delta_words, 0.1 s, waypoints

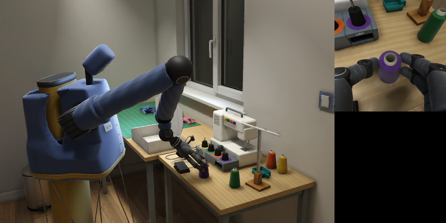R 162 780 1701, 73 69 2, 3 0 -100, 40, tips 0 -33 177, 15 26 178, -15 32 178. Camera 858, -1 27 96, 100 4 0

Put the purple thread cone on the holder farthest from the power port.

R left 1 tipaway 0 close 17t500507499i500498499m500495499
